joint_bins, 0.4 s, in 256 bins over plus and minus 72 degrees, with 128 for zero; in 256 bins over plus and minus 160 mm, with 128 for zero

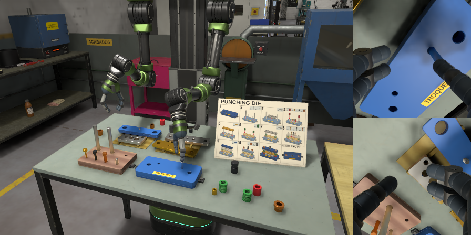R joints -4 -7 131 -26 -92 -145, 428 -249 1054, 0 0 -100, -77 64 0, 33, tips 0 -26 146, 12 24 146, -12 24 146. L joints -12 13 90 -28 -70 -138, 604 161 961, 5 2 -100, 88 46 5, 48, tips 0 33 146, 12 -32 147, -12 -32 146. Torso joints 754. Base. Camera 1504 453 1540, -87 -29 -40, -31 95 -2

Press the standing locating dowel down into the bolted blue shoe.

128 128 128 128 128 128 67 128 128 128 128 128 128 128 128 128 128 128 128 128 128 128 114 128 128 127 128 128 128 128 128 128 128 128 128 128
